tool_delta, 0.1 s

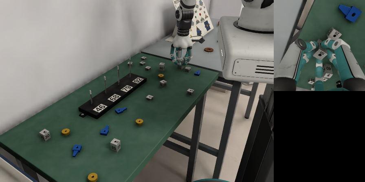R 222 561 1192, 0 100 0, -83 0 -55, 24, tips 0 -20 147, 20 -7 147, 12 16 147, -12 16 147, -20 -6 147. Base. Camera 599, -1 53 85, 100 2 0

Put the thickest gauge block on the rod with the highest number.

R500500500500500500482t500514493i484506491m492488491r509488491l518506490 B500500500
